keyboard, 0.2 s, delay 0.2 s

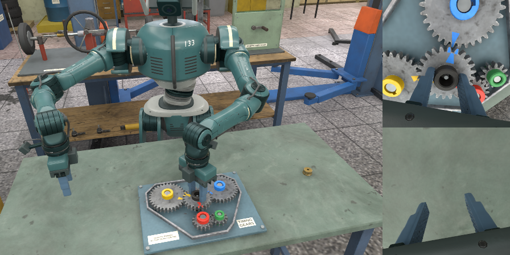R -368 611 691, 0 100 -1, -27 1 96, 56. L 11 656 693, 0 100 0, 67 0 -74, 36. Base. Camera 1572, -1 52 85, 100 1 0

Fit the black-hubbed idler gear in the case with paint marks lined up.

L> f4 x36
